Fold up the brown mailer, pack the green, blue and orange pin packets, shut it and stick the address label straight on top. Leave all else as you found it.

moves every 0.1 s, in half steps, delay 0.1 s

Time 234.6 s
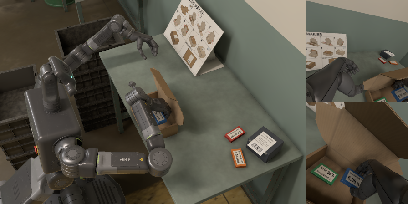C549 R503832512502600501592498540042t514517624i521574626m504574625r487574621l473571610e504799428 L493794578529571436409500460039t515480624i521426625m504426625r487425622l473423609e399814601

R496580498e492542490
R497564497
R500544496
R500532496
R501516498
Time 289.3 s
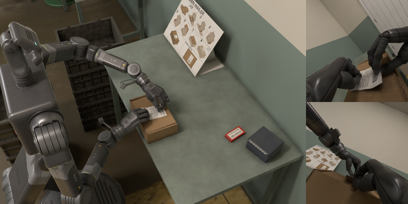C549 R486832516565544562544412516000t515542624i521553625m504555624r487553621l473552609e421827407 L504832524535587464441550563000t514454622i522448626m503451625r488449622l472410609e405786583

R503498495500494500500
R506498492500492500500 Lt502490496
R507500490499490502500 Li498510496
R504500491499492502500t499507498i499493498m500499500 Lt502489496
R503500493500496500500t499509496i499493497m500499499r501500500
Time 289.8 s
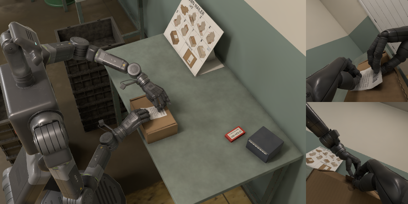C549 R486832515561544566543412519000t516541624i521553625m504556625r487553621l473552609e425826403 L505832524535587464441550563000t515454622i522448626m504451625r488449622l472410609e405786583

Rt499505498i499495498 Li498511496
hold
Rm500501500
Rt500504499i500496499
R500496500t500501499i500499499m500500501
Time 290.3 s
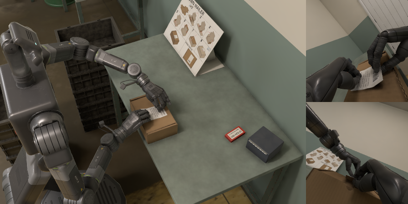C549 R486832515561544566543412519000t515541624i521552625m504555624r488553621l473552609e425826403 L505832524535587464441550563000t514453622i521447626m504450625r488449622l472410609e405786583

R502494501t500499500i500501500m500499500r500501500l500501500
R502492501t500499500i500502500m500501500r500502500l500502500
R503492499t500498500i500502500m500502499r500503500l500503500
R503494499t500497500i500503500m500504500r500503500l500503500
R503494499t500493500i500507500m500506500r500507500l500506500
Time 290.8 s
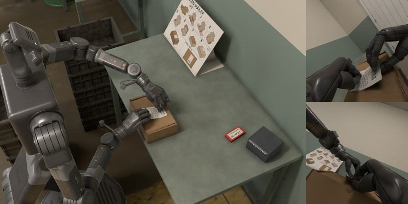C549 R487830515561544566543412520002t515539624i521554625m504557624r488555621l473554609e425826403 L505832524535587464441550563000t514453622i521447626m504450625r488449622l472410609e405786583

Rt500492500i500507500m500505501r500507500l500507500
Rt500492500m500503501r500506501l500506500
Rt500494500l500506500
hold
Rt500498500
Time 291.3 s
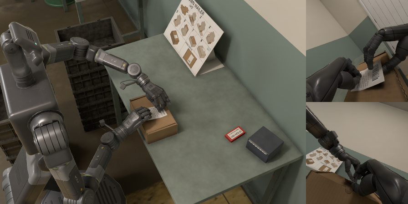C549 R487830515561544566543412519017t515530624i521562625m504562625r488563622l473564609e425826403 L505832524535587464441550563000t514453622i521447626m504450625r488449622l472410609e405786583

hold
hold
R484500491t500499500
R472498485
R456498480t500499500 Lt502489496
R451498477t501498501
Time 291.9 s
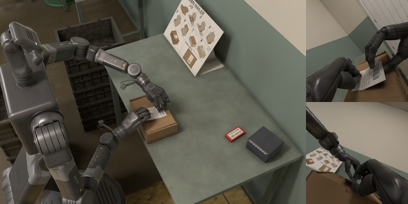C549 R485830514561544566543412519016t514531624i521562625m504562625r488563622l473564609e423826402 L505832524535587464441550563000t514453622i521447626m504450625r488449622l472410609e405786583

R451498477
R456498480t501500501 Li499512495
R475498486t500502500
R491498496
hold
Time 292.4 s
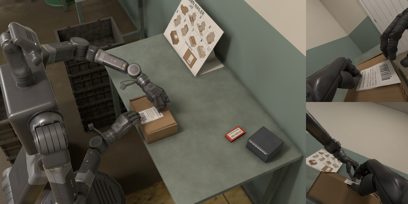C549 R474829509561544566543412520017t515530625i521562625m504562625r488563622l473564609e417825396 L504833523535587464441550563000t514452622i522447626m504450625r488449622l472410609e405786583

hold
hold
Lt501498499i499507498m500502499
Lt500504501i499504499m500501500
R502500501
Lt500502500i499506498
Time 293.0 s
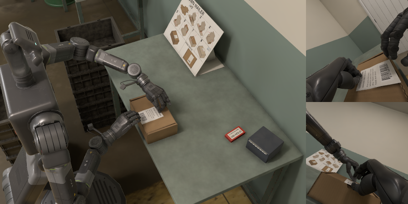C549 R474829509561544566543412519016t515531625i521562625m504562625r488563622l473564609e417825396 L505833523535587464441550563000t514453622i522447627m504449626r488449622l472410609e405786583

Lt501495497i499508497m500503498
Lt501491495i499510496m500504498
hold
Lt501499499i500503499m500501499
L498504504503500495500t500504501i501499500m499500500
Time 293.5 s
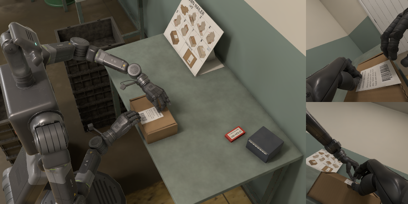C549 R474829509561544566543412519016t515531625i521562625m504562625r488563622l473564609e417825396 L505833523535587464441550563000t513454621i522450625m504450625r488449622l472410609e405786583

L497502503507500485500m499500500
L497502503508500482500t500504500m500500501
L501502503t500498498i500502499m501502499
L506502505t501492496i500505498m501503498
L510502507t501490496m501504498
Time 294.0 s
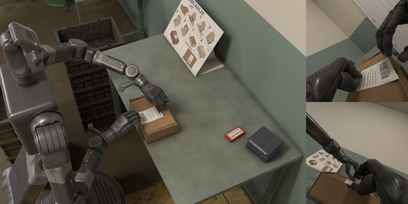C549 R474829509561544566543412519016t515531625i521562625m504562625r488563622l473564609e417825396 L505832523543584467446553565000t514456620i523451625m503450625r488449622l472410609e403788583

L513500506t500498499i500499500m500501499
L513500506t500499500i499500500m500502500r500504500
L511500505t501500501
L511500505t501498501i499500500m501501500r499500500
L509502504t501497500i499501499m501501499
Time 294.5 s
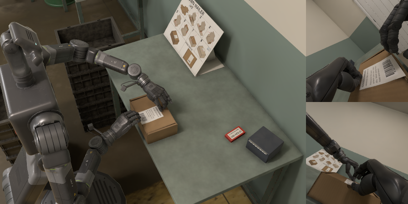C549 R474829509561544566543412519016t515531625i521562625m504562625r488563622l473564609e417825396 L507832525542584467446553565000t514456621i523451625m503451625r488452622l472410609e404788582

L507502503t501496500i498502499r500497500
Lt502495499i498504498
Lt502494499i499505498m500503498
Lt502493498
R502500501 Lt502496499i499504499m500503499
R503506503 L501494503t501502501i499500500m500501500
R505512509 L498486510
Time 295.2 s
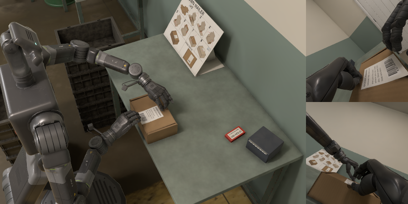C549 R474830509561544566543412519016t515531625i521562625m504562625r488563622l473564609e418825396 L508832525543584467446553565000t513455622i522450625m504449626r488449622l472410609e405788581

R507516514 L486482526t501502500i501500500
R507516514 L469486543i501500500
R504510511 L458494553
R502504505 L459504551
R503502503 L468510536
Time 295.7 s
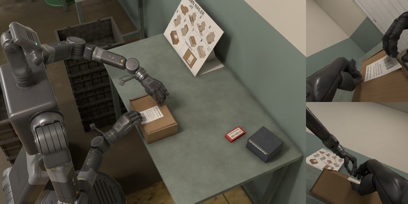C549 R476833512561544566543412519016t515531625i521562625m504562625r488563622l473564609e419826399 L503830533543584468445553565000t513457622i522450626m504450626r488449622l472410609e399786586

R504502502 L483514518
R506500501 L493514506
R506500501 L499512502
R506498501 Lt501499500i500501500m501502499
R507498503 Lt501493498i499504498m501504498
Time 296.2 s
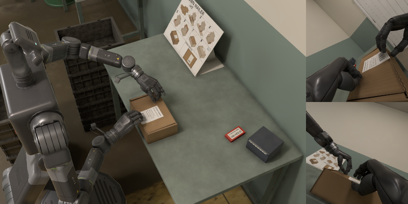C549 R477834513561544566543412519016t515531625i521562625m504562625r488563622l473564609e420826400 L499832539543584467446553565000t513456621i523450626m503450626r488449622l472410609e394788587

R510496502 Lt502490496i499507497m501505497l500501500
R510496502
Lt501495497i499505498m500504497
R508498502 Lt501499500i499503499m500504498r500504500l500501500
Rt500503499 Lt501501501m500504499
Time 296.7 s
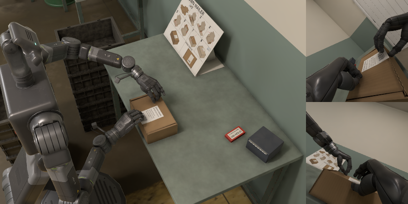C549 R478833514561544566543412520018t515529625i521562625m504562625r488563622l473564609e421826401 L499833539543584467446553565000t513454621i523450625m504449625r488449622l472411609e394788587

hold
Rt500504499 Lt502499501i498503499m500502499r500497500l500501500
R504498500 Lt502497500i498504498m500503498
R503498499t500505499 Lt502496499i498505498l500501500
R503496499 Lt502495499i499506498m501504498l500501500
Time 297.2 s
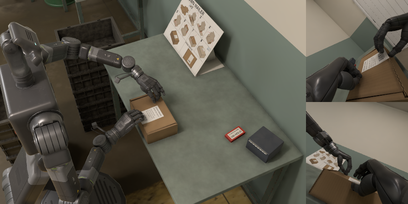C549 R478833514561544566543412520018t515529624i521562625m504562625r488563622l473564609e421826401 L499833539543584467446553565000t513454622i522449626m503449626r488450622l472413609e394788587

R503494499t500506499 Lt503494498i498508497
R505492498 Lt503493498m501504497l500501500
R507490499 Lt503492497i498509496m501505497l500501500
R504492500t500499500 Lt502500500i500504498m500503498
R503492499t500497500 Lt502504501i500503499m500502499
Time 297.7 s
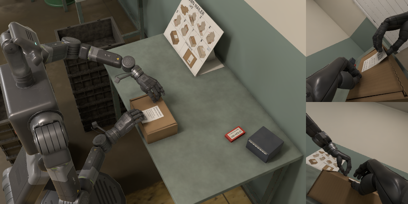C549 R478832514561544566543412520012t515535624i521562625m504562625r488563622l473564609e421826401 L499833539543584467446553565000t513452622i521448626m504448626r488449622l472414609e394788587

R503492499 Lt501504501i500503499
R503492499 Lt501504501i500503499l500501500
R502492501 Lt502498499i499506498m500503498
Lt502492497i499508497m500505498
Lt502491496i499509497l500501500
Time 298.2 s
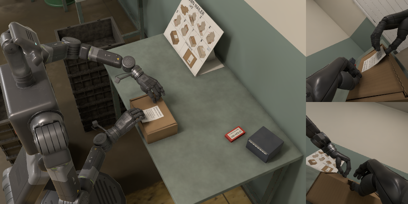C549 R479830514561544566543412520015t515532624i521562625m504562625r488563622l473564609e420826401 L499833539543584467446553565000t513453621i522448626m504448626r488449622l472415609e394788587

R501500498 Lt502493497i499508497
Lt502495498m501505498r500504500
Lt502501501i498504499m501504499
R503496499
R504494500 Lt502500501
R508492502 Li498506498
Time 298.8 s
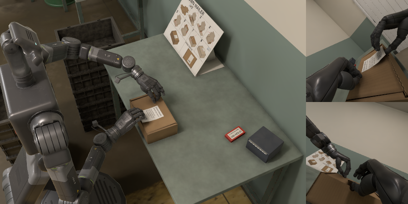C549 R479830514561544566543412520015t515532624i521562625m504562625r488563622l473564609e420826401 L499833539543584467446553565000t513453621i522449626m503449626r488452622l472417609e394788587

R510494502 Lt502498500i498505498m501502498r500496500l500501500
R511496501 Lt503497500i499506498m501503498
R511500501 Lt503496499i499507497r500497500
R511500501 Lt503495498l500501500
R511500501 Lt503494498i499508497m500505497
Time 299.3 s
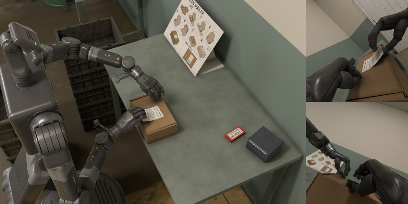C549 R481829514561544566543412520015t515532624i521562625m504562625r488563622l473564609e421826402 L499833539543584467446553565000t513453622i522449626m504449626r488449622l472417609e394788587

R509498500 Lt503494498
Lt503496499i499507497m500504497l500501500
Lt502504501i499503499m501502499
Lt502501500i499504498
Lt503495498i498508497m501505498l500501500
R501500498t500503500i500496500m500496500r499495500l500495500 L501504498t503490497i498511496m501506497
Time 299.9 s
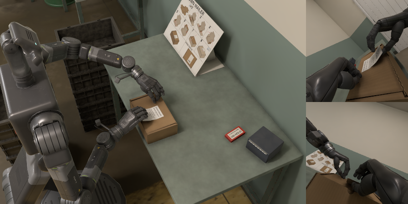C549 R482829515561544566543412520015t515532624i521562625m504562625r488563622l473564609e422826402 L499833539543584467446553565000t513453621i522448626m504448626r488449622l472419609e394788587

R504502495 L501506498
R505504494t500503501i500496500m500496500r500494500l500495500 Ll500501500
Rt500503501i500495500m500496500r500494500l500495500
R503500497i500495500m500496500r500494500l500495500 Lt503498499i499508497m500505498
Rt500505500i500495500m500496500r500495500l500495500 Li499507497l500501500
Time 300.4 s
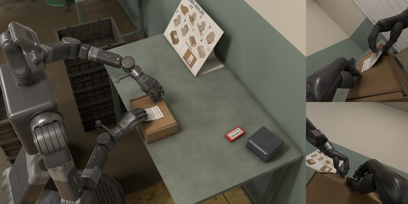C549 R483829514561544566543412519006t515535625i521556625m504557625r487555622l472558609e423826402 L498833539543584467446553565000t513451622i521448626m504448626r488449622l472420609e394788587

Rt500506500i500495500m500495500l500496500 Lt503497499i499508497
Rt500506500m500496500 Lt503498499i499509497m500506497r500504500
Rt500503499i500498499m501500500r500497500l500497500 Lt503501501i499507498m500505498
Rt501509496i499495497m500499498r500496500l500497500 Ll501501500
Rt502515493i499492496m500498498 Lt503500501i499506498m501503498r500497500
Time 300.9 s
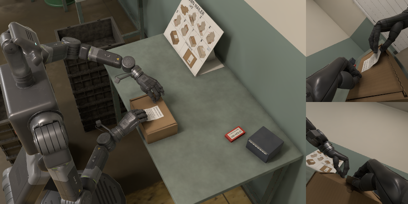C549 R483829514561544566543412519000t515539625i521552626m504553625r487550622l472552609e423826402 L499833539543584467446553565000t513452622i521448626m503449626r488452622l472421609e394788587

Rt502517493i499491496m500496498 Lt503499500m501503498
Rr501497498
Rt501515494 Lt503498499i499507497m501504498r500499500
Lt503495499i499508497m501505498
Lt503494498i499509496m500505497l500501500
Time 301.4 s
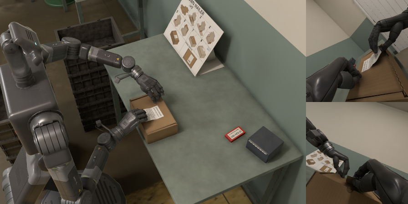C549 R483829514561544566543412520000t515541624i521552625m504553625r488549622l472550609e423826402 L499833539543584467446553565000t513452621i521448626m504448626r488449622l473422609e394788587

Rt501514495 Lt503497499i499507497
Lt503493497i499510496m500506497
Lt504492497i499511496m501506497l500501500
Lt503494498m501507497r500504500
Lt503500500i499507497m501506498
Lt503501501i499506498m501505498
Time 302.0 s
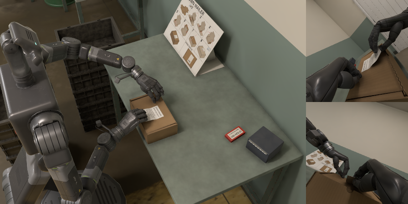C549 R483829514561544566542412520000t515541624i521552625m504553625r488549622l472550609e423826402 L499833539543584467446553565000t513451621i522449626m503448626r488451622l473423609e394788587

R499500497
hold
Lt502500500m500503498r500496500
Lt502499500
Lt502498499
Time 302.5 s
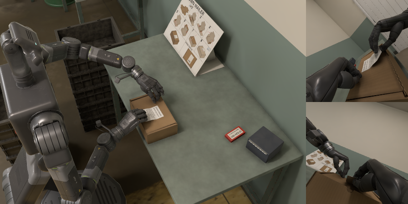C549 R483829514561544566542412520000t515542624i521552625m504553625r488549622l472550609e423826402 L499833539543584467446553565000t513452622i522448626m504448626r488451622l473423609e394788587

Lt503496499i498508497m501505498
R504494500 Lt503495498m501505497l500501500
R510486502 Lt503497499i498509496m501506497r500504500
R515478505 Lt503501501i499507498m500505498
R520474505 Li499506498m500504498r500500499
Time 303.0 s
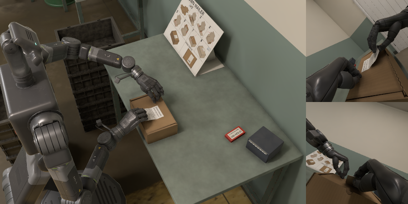C549 R484828514561544566543412520000t515542624i521552625m504552625r488548621l472550609e423826402 L499833539543584467446553565000t513452621i521448626m504448626r488451622l473424609e394788587

R522474506 Lt503499500
R521474507500500500500 Lr500497500
R518472508e497502516 Lt503498499i499508497
R517468506 Lt503496499i499509497m501505498l500501500
R514470504 Lt503495498i499509496m501505497
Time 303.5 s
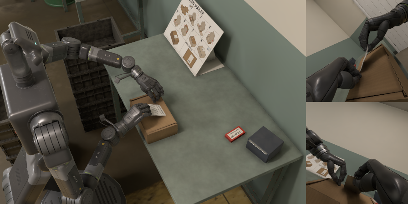C549 R489821516561544566543412520000t515542624i521552625m504552625r488547621l472550609e423827405 L499833539543584467446553565000t513452621i521448626m503448626r488449622l473424609e394788587

R512470503
R510470502 Lt503500501i499507498m501505498r500504500
R510470502 Lt503501501
R510470502
R510468502 Li499506498m500504498r500497500
